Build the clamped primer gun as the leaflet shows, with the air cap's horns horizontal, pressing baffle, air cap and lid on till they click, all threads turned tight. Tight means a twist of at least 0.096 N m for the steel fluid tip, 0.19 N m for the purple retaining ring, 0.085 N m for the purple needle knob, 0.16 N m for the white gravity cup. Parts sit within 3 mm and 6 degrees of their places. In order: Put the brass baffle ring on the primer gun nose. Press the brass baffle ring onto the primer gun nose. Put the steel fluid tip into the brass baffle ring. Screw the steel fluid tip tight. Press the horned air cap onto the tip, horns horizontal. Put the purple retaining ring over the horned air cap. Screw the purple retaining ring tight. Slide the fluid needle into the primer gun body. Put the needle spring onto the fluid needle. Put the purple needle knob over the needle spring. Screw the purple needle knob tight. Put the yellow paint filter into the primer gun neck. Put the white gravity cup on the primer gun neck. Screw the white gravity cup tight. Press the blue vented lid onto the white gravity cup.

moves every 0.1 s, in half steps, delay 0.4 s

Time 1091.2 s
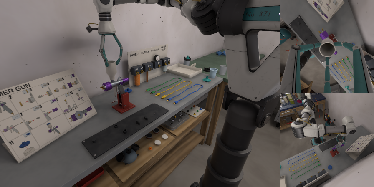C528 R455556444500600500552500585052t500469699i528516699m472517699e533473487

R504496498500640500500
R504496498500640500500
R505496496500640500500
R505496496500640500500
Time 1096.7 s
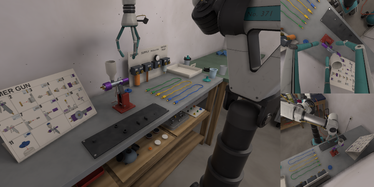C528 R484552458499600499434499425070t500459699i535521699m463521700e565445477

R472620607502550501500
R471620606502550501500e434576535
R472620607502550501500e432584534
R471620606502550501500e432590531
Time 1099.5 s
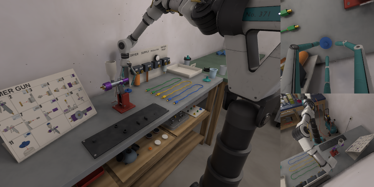C528 R469618512500600500400500505056t500467700i529517700m469518700e533483489

R505524496t500505499i496497499m504498499
R502522497t500511497i487492496m512493496
R502520497t500501500i500499500m501500500
R501516496t500498501i503502501
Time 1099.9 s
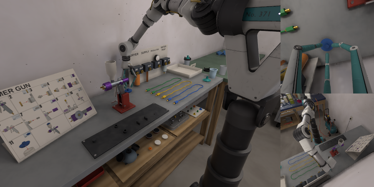C528 R471622512500600500400500505036t500476700i521512700m478512700e532485489

R502512497
hold
R501502498t500499500
hold
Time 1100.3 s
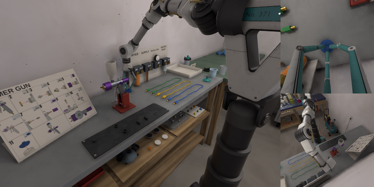C528 R471626512500600500400500505027t500480699i517509699m483510699e530487489

hold
hold
Rt500503500i498499500m502498500
Rt500505500i496498500m504497500
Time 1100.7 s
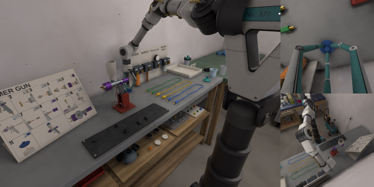C528 R471628512500600500400500505031t500478700i519511699m481511699e529488489

Rt500505500
Rt500505500i496498500m504498500
Rt500505500i496498500m504498500
Rt500505500i496498500m504498500
Rt500505500i496498500m504498500
Rt500501500i500499500m501499500
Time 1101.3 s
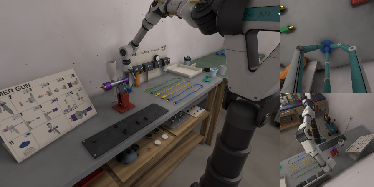C528 R471628512500600500400500505022t500483700i515509699m485509699e529488489

Rt500508497i490494496m510494496
Rt500516493i480488491m521488491
Rt500522490i472484486m528484486
Ri473484487
Rt500519493
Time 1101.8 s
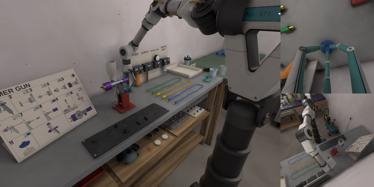C528 R471628512500600500400500505016t500487700i513508700m488508700e529488489

Rm527483487
hold
hold
R501470496500498500500
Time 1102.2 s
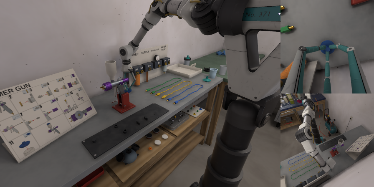C528 R471628512500600500400500505012t500490698i511507699m489507699e529488489

R502442491500490500500e522482504
R498408479500462500500
R496390462498430499500
R491376448500400497500
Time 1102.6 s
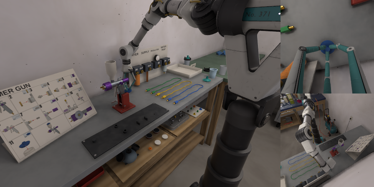C528 R471628512500600500400500504012t500489698i511507699m489507699e530488489

R489368439500382497500
R487364435500370497500i473485487m527484487e541460499
R485362434500366497500e543468500
R485362434500366497500e538476499
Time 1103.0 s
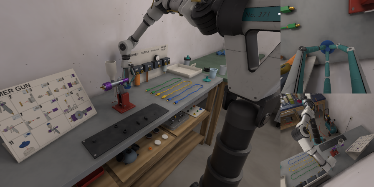C528 R470614509500600500402500481012t500489698i511507699m489507699e537479489

R485364434500366497500e531480498
R485364434498366496500e526486499
R486364432498366496500e518490499
R486362432497366498500e513494500
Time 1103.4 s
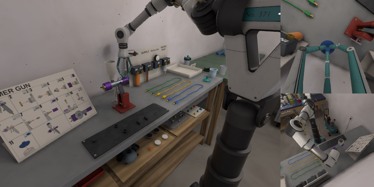C528 R468593499501600500438501422012t500489698i511507699m489507699e545471489

R486366432497364498500e503498500
R485376424495364496500e492504501
R481392413495364496500t500518493i472486487m528485486e476512502
R477418395495366496500e458524503
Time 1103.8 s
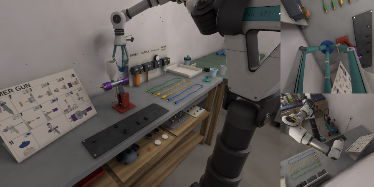C528 R465571488502600501507501400012t500489698i511507699m489507699e550468488

R472442378495366496500
R469460372495372496500
R471472373495378496500
R474478382497392498500
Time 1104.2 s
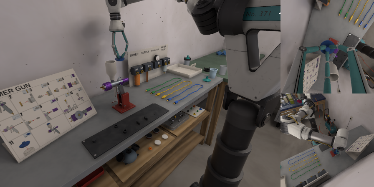C528 R463552476503600501573498432012t500489698i511507699m489507699e548468488

R479484399496408499500
R485494426496432499500
R492506451497456500500
R496510472498474499500
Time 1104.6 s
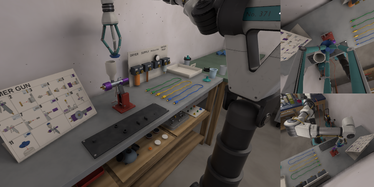C528 R458546456505600501600495496012t500489698i511507699m489507699e537474488

R499510484
hold
R502502497499498502500
R504498498
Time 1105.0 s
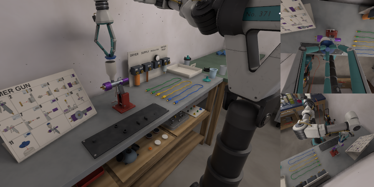C528 R455545445505600501594495533012t500489698i511507699m489507699e529479487

hold
R504496498500500500500
hold
hold
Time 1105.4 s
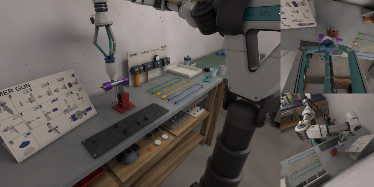C528 R455547443505600501593495537012t500489698i511507699m489507699e529480487

hold
hold
hold
R504498498
